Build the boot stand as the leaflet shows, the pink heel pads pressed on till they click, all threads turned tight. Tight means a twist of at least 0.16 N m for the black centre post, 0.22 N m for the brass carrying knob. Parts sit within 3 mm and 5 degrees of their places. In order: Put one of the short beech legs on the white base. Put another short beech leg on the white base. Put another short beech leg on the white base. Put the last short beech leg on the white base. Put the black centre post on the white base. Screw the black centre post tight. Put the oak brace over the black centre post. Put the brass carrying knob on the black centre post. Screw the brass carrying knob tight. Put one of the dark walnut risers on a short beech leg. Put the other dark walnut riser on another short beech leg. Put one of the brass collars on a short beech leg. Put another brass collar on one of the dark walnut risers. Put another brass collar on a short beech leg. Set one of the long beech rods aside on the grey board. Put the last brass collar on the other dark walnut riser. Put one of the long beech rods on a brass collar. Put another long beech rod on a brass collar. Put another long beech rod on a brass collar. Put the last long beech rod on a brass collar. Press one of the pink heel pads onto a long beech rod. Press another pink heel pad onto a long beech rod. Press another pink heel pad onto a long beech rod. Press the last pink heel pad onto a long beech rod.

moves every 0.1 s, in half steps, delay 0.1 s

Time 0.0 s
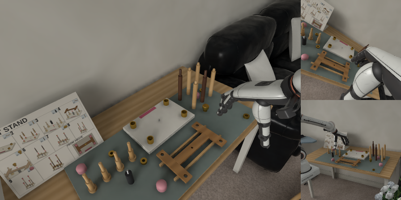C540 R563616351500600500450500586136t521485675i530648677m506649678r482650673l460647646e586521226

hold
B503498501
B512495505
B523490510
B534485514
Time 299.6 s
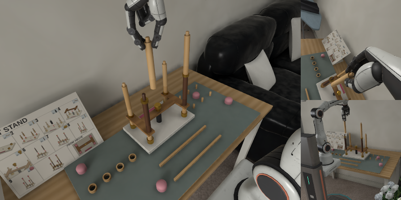C540 R490555391501600501403501526014t522549677i534584678m508583678r486560580l469559572e572520302

R471508496
R492522498
R501516498
R504508502
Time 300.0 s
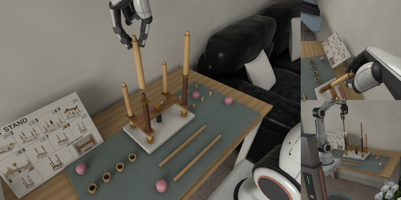C540 R483557390501600501403500525014t522549677i534584678m508583678r486560580l469559572e572520303

R502506501499498502500
R503506499
R503506499
R503504499
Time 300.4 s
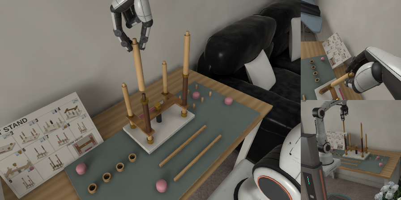C540 R483558390500600500403500524014t522549677i534584678m508583678r486560580l469559572e572520303

hold
hold
hold
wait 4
R504512505
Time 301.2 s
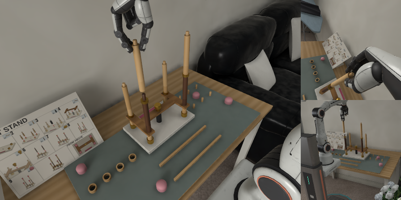C540 R484559390500600500403500524014t522549677i534584678m508583678r486560580l469559572e572520303

R504524509
R503526506
R502518501
R503514499
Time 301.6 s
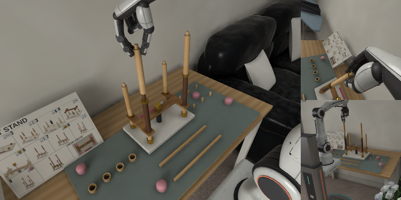C540 R484564391500600500403500524014t522549677i534584678m508583678r486560580l469559572e572520303

R503510499
R502504501
hold
hold
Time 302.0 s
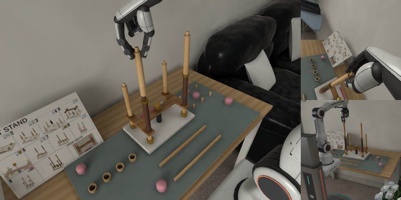C540 R484565391500600500403500524014t522549677i534584678m508583678r486560580l469559572e572520302

hold
R505510496502500501500
R506522494504500502500
R503528495
R501528498
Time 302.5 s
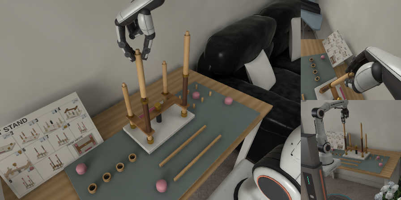C540 R484568391499600502403499524014t522549677i534584678m508583678r486560580l469559572e574520301

R502518501
hold
hold
hold
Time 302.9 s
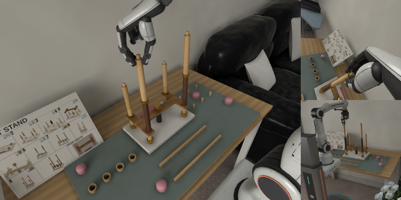C540 R484572391499600502403499524014t522549677i534584678m508583678r486560580l469559572e574520300

Rt500507498i499496499m500497499
R501500498500498500500t500499500i500499500m500499500
R501500498500496500500i500501500m500501500
R502498501500496500500t500499500i500502500m500502500
R502484501t500499500i500503500m500503500
R503464499500498500500t500498500i500503500m500503500
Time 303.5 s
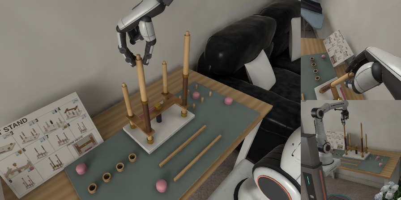C540 R484572391499600502402499522017t522547677i535586678m508584678r486560580l469559572e574520300

R501442498t500492500i500508500m500509500r500500504l501498503
R499428497t500487500i499512500m500513500r500498505l501497505
R491428491500498500500t500484500i499516500m501517500r500496506l501497508
R480442483500496500500t500488500r500498508
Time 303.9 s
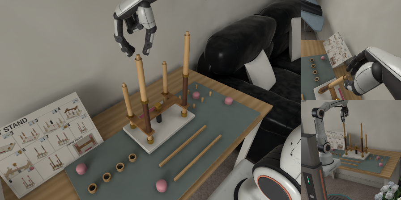C540 R484558390499600502402498521039t522536677i534597678m508596678r486559584l469557576e572520303

R466498471498492499500l500500504
R454556462498488499500m500502500r500501505l500500502
R450584458500488500500r500500503l500500503
R453582457499488502500r500500503
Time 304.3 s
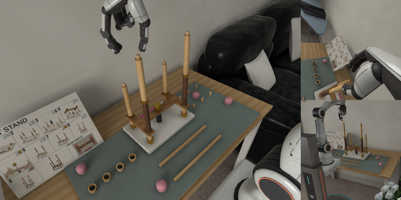C540 R476562384500600502401500514057t521527677i534606678m509605678r486558592l469556582e572520303

R453582457499488502500l501500502
R454584459499488502500
R452584459501488503500
R451582460501488503500
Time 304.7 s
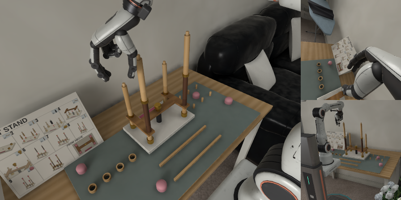C540 R465580375500600501400500505058t521527677i534606678m509606678r486558594l470556584e571520304

R449584464499488502500
R448584470499488502500
R446586474501488503500
R446584474500488504500
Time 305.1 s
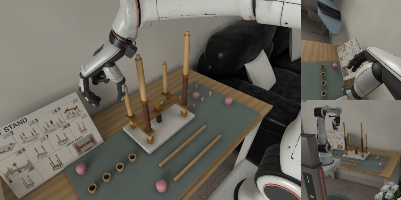C540 R454596368501600501400501497058t521527677i534606678m509606678r486558594l470556585e567520308

R446582478498488504500
R444584482499488502500
R442584485501488503500
R441584487500488504500
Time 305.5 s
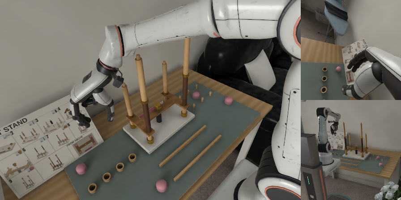C540 R442615363501600501401501487058t521527677i534606678m509606678r486558594l470556585e555522315

R438582492500488504500
R438582494501488503500
R438582497501488503500
R437580498500490504500
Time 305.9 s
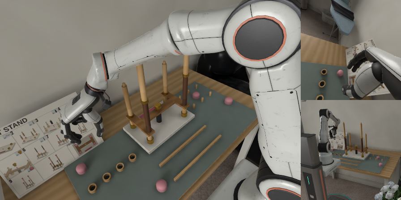C540 R428633361501600501402501478058t522527677i534606678m509606678r486558594l470556585e540528323

R436580500500490504500
R437582498500488504500
R442582499500488504500
R448582500500492504500
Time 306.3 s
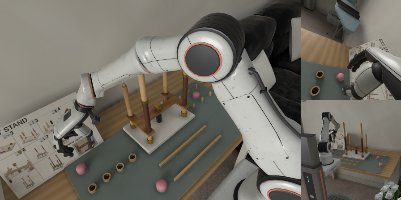C540 R412654360501600500405501468058t522527677i534606678m509606678r486558594l470556585e520543332

R463578501501494503500
R478574499501496503500
R491558500
R498538499
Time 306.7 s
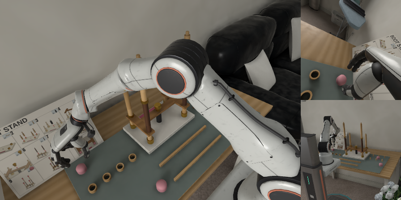C540 R404671360502600500407501464058t522527677i534606678m509606678r486558594l470556585e511553336

R502516501
R502504501501500503500
hold
hold
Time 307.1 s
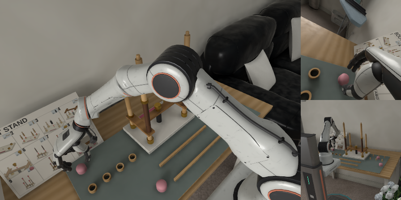C540 R404675360500600500407500464058t522527677i534606678m509606678r486558594l470556585e510554336

R502508501t500504500i500497500m500497500
R500518500499500502500t500506500i500495500m500495500
R500528500i500495500m500495500
R502530501t500505500i500495500m500495500
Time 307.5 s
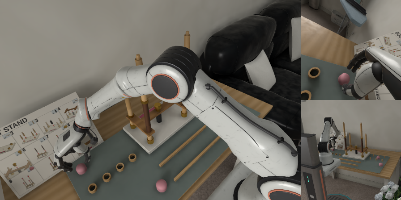C540 R403678360500600500407500464050t522531677i534602678m509602678r486558594l470556585e509556337

R502528501t500504500i500495500m500495500
R503520499t500505500i500495500m500495500
R503508499500498500500t500505500i500495500m500495500
R503500499500496500500t499500500i500494500m500495500
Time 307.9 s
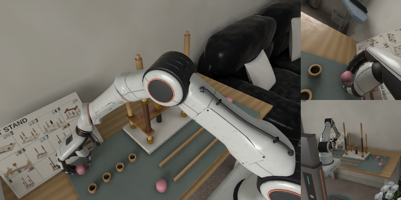C540 R403684360500600500407500464040t522535677i534597678m509596678r486558594l470556585e507559338

Rt500504499i500498499m500498499
R502496501500496500500t501511497i499496498m500497498r500500497l500500497
R502482501t502519495i499494498m500495497r500500496l501500496
R502460501t502519495i499492498m500493497r500500496
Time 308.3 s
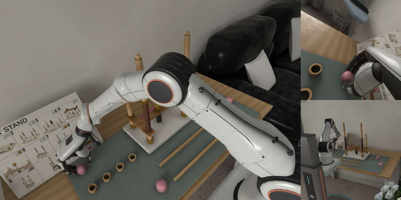C540 R403683360500600500408500461037t522537677i534595678m509595678r486558592l470556583e507559338

R503432499t501517496i499491498m500492497r500500496l501501496
R503412499r500500496
R503396499r499500496l501501497
R504388500500500500500r499501496l500501497
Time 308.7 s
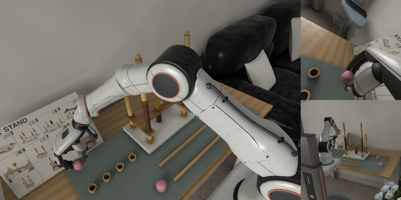C540 R403671360499600500408499461036t521538676i534595678m509595677r486557588l470557579e511553336

R507388504
R512388511r500501496l500501497
R523394521
R535398532t502517496r500501497l500501497
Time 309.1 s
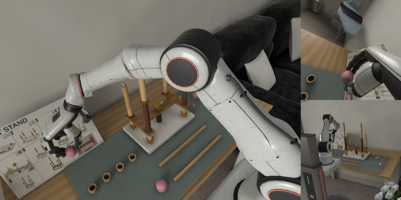C540 R405644362499600501408499461036t521538676i534595678m509595677r486558583l469558575e521542332

R548408546
R559422556r500502498
R566434564
R572442570499498497500
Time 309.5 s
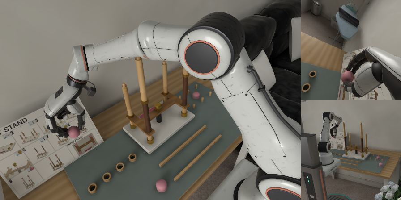C540 R416626372498600501408499461036t521538676i534595678m509595677r486560580l469559572e530537333

R573448571r499502499
R573448571
R573448571
R573448571
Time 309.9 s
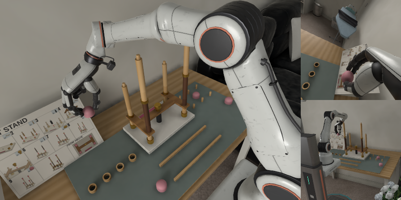C540 R431614387498600500408499460036t521538676i534595678m509595677r486561579l469559572e537534337

R573448571
R573448571499498497500
R573448571
R572454570
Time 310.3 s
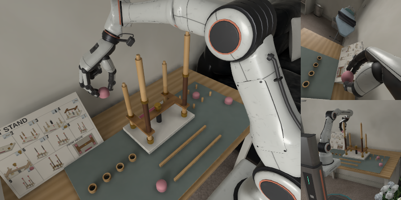C540 R445604401498600500409499459036t521538676i534595678m509595677r485561579l469559572e541534340

R567466565t503517496
R560484557
R539508534
R516526513
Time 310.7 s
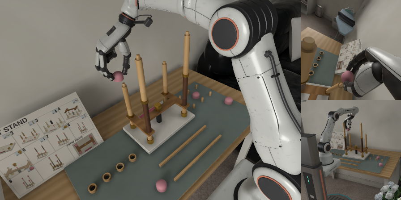C540 R460598416498600500409499459036t522538676i534595678m509595677r485561579l469559572e545536347

R504520502
R502506501
hold
hold
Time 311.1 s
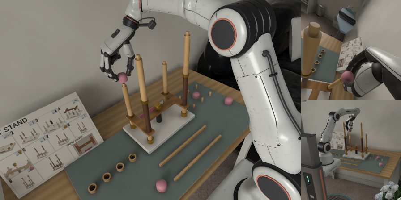C540 R461601417499600500409499459036t522538676i534595678m509595677r485561579l469559572e544537347

R503508499
R502518501499498497500
R502518501
R500514500498500499500
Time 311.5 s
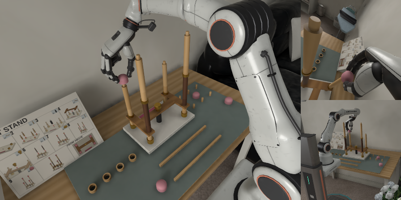C540 R461605417501600500409501458036t522538676i534595678m509595677r485561579l469559572e544538349

R501510498
R503510499
R504512497
R504514497
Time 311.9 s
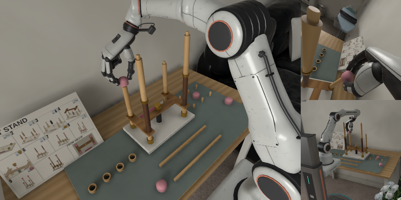C540 R461607417501600499409500458036t522538676i534595678m509595677r485561579l469559572e544538349

R503508499
hold
R503500499
R501500498
R501502498t503520495i498489497m499491497
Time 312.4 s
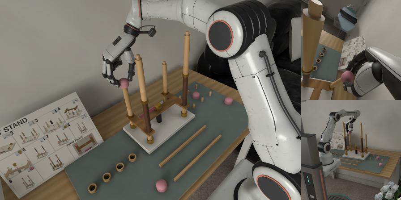C540 R461609417501600499409500458036t522538676i534595678m509594677r485561579l469559572e544538349

R501508498t504532490i497483495m499485495r500500501
R503516499t504534489i497482495m499484495
R503522499t504535489i498482495r500500499
R503528499500500500500r500500499
R502530501t503535488m500484494
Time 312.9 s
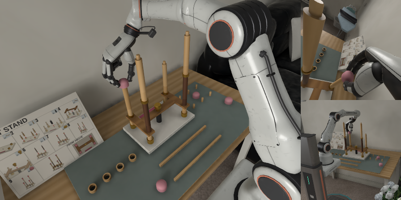C540 R460609417500600499409500458034t522539676i534595678m508594677r486561580l469559572e544538349

R504526502
R504516500
R504506500
R503494499
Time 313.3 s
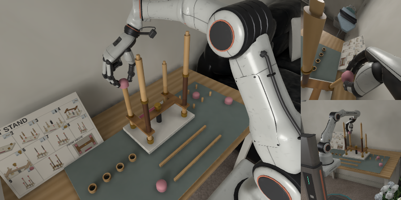C540 R461609417500600499409500459034t522539676i534595678m509594677r486561580l469559572e544538349

R503486499
R501486498
hold
hold
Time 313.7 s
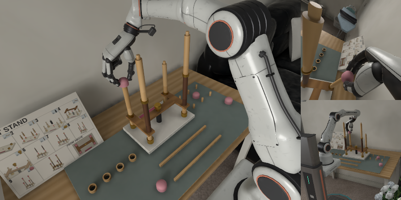C540 R461608417500600499409500458034t522539676i534595678m509594677r486561580l469559572e544538349

hold
R503500499t502518495i499491498m499492497
R503504499t501500500i500499500m500499500
R503506499t500499500i500501500m500501500
R503504499t500499500i500502500m500502500
R503500499500502500500t500499500i500502500m500502500
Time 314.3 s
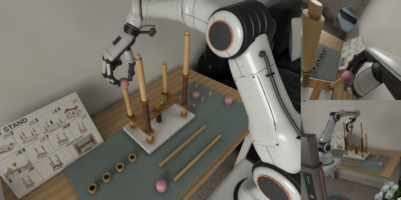C540 R461609417501600499409500458039t522536676i535596678m509595678r486561580l469559572e544538349

R501498498500504500500t500498500i500503500m500503500
R501498498500504500500t500492500i499508500m500508500r500497504l501498504
R501496498500504500500t500492500i499508500m500509500r500496505l500498505
R503482499m500506500r500498509l501498508
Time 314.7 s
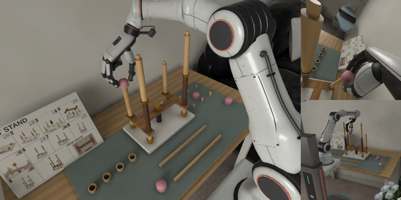C540 R461609417501600499408500461050t522531676i534602678m509602678r486559582l469558574e544537348

R504464497r500500506l501499506
R503440499r500500504l500500504
R501420498r500500503l500500502
R501404498r500500503l500500503
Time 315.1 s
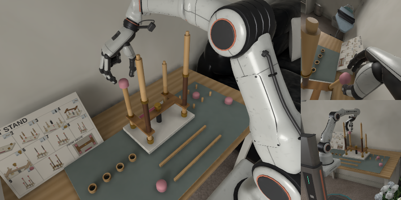C540 R461599417500600499408500461057t522527676i534606678m509605678r486558589l469556581e544537348

R503396499r500500503l501500502
R506392501500500500500l501500502
R512398507r500499502l501499501
R534420521500502500500
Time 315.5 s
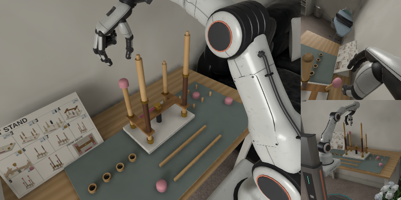C540 R461576417500600500408500461057t522527676i534606678m509605678r486558593l470556584e542540352

R558448535
R576492545498504499500
R578534548
R579554547499502497500
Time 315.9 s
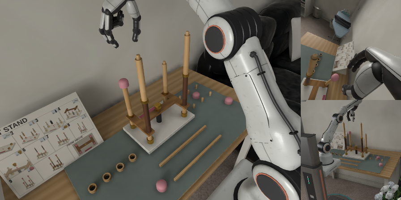C540 R472568424499600500407499463057t522527676i534606678m509605678r486557594l470555585e545543356

R578558546501502498500
R576558545500504500500
R576556545
R575558547501502498500
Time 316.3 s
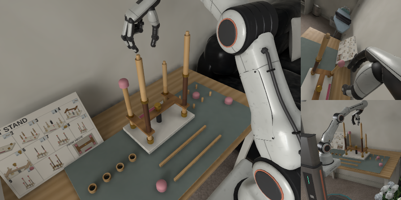C540 R491582436499600499406499465057t522527676i534606678m509605678r486557594l470555585e554541358

R573558546501502498500
R576556545501504498500
R578558546
R574556544501502498500
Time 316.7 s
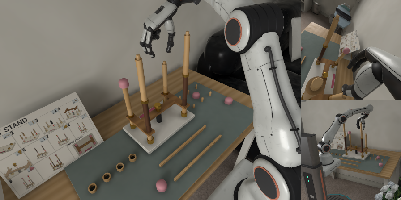C540 R507595447499600500405499467057t522527676i534606678m509605678r486557594l470555585e560544363

R571556545501504498500
R573558546
R576558545503502499500
R574556544503502499500
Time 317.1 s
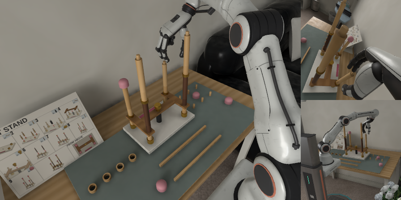C540 R524608458500600500405500469057t522527676i534606678m509605678r486557594l470555585e566551371

R572556543501504498500
R568562543
R566566542501502498500
R560570536503502499500
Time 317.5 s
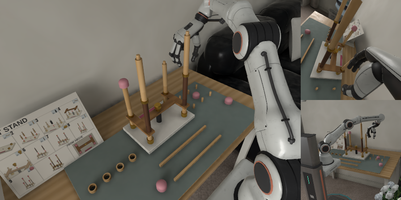C540 R540622468500600500404500471057t522527676i534606678m509605678r486557594l470555585e572564380

R553572533503502499500
R545576526503502499500
R538582522
R531584519
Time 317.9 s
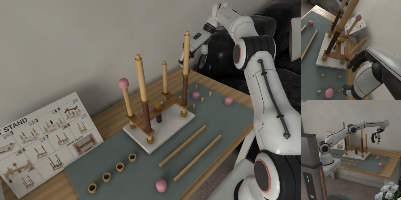C540 R551639475500600500404500473057t522527676i534606678m509605678r486557594l470555585e577576386

R524584515
R515586510502502501500
R511586506
R505580503
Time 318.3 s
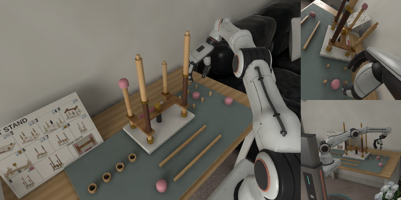C540 R555656478499600500404499473057t522527676i534606678m509605678r486557594l470555585e579584389

R502572501
R498556499
R499538497
R499516497
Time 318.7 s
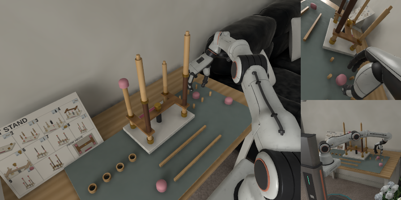C540 R556673478499600500404499474057t522527676i534606678m509605678r486557594l470555585e579591390

hold
hold
hold
hold
